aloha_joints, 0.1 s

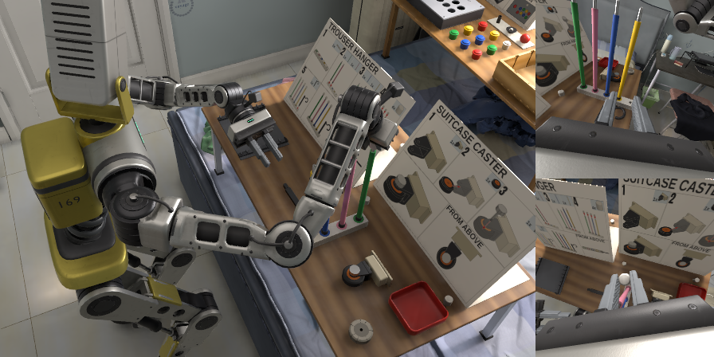R joints 86 38 -51 81 -106 96 7, 583 -218 614, 44 23 -87, 48 -88 1, 19. L joints 38 28 -46 117 75 -49 159, 402 -67 488, 18 -93 -32, -98 -19 0, 27. Torso joints 341. Base. Camera 30 -881 1455, 26 60 -76, 91 -40 0
[0.667, 0.483, -0.802, 2.040, 1.302, -0.860, 2.776, 0.24, 1.496, 0.670, -0.882, 1.406, -1.846, 1.675, 0.121, 0.17, 0.341, 0.000, 0.000, 0.000]

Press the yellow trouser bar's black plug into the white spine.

[0.670, 0.481, -0.801, 2.037, 1.304, -0.862, 2.778, 0.24, 1.501, 0.666, -0.883, 1.391, -1.841, 1.678, 0.115, 0.00, 0.340, 0.000, 0.000, 0.000]
